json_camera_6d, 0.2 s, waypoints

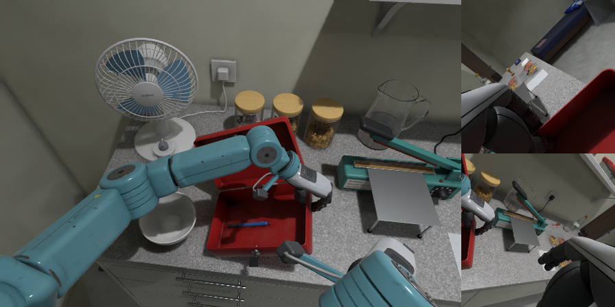R 189 187 427, 1 64 77, 79 -48 39, 96, tips 15 -12 123, 21 106 124, 4 106 125. L 196 128 713, 16 65 74, -97 -3 24, 0, tips 15 -38 124, 20 -50 124, 7 -51 124. Camera 762, -1 -64 -77
{"right": {"position": [0.189, 0.187, 0.427], "rotation": [-0.615, -0.604, 0.507, 0.789, -0.478, 0.387], "gripper": 0.096, "thumb": [0.015, -0.012, 0.123], "index": [0.021, 0.106, 0.124], "middle": [0.004, 0.106, 0.125]}, "left": {"position": [0.196, 0.128, 0.713], "rotation": [-0.182, 0.756, -0.629, -0.970, -0.034, 0.240], "gripper": 0.000, "thumb": [0.015, -0.038, 0.124], "index": [0.020, -0.050, 0.124], "middle": [0.007, -0.051, 0.124]}}

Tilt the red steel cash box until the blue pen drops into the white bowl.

{"right": {"position": [0.189, 0.187, 0.427], "rotation": [-0.615, -0.604, 0.507, 0.789, -0.478, 0.387], "gripper": 0.096, "thumb": [0.015, -0.012, 0.123], "index": [0.021, 0.106, 0.124], "middle": [0.004, 0.106, 0.125]}, "left": {"position": [0.181, 0.097, 0.678], "rotation": [-0.171, 0.737, -0.654, -0.956, 0.035, 0.290], "gripper": 0.000, "thumb": [0.019, -0.071, 0.107], "index": [0.020, -0.034, 0.115], "middle": [0.005, -0.039, 0.118]}}
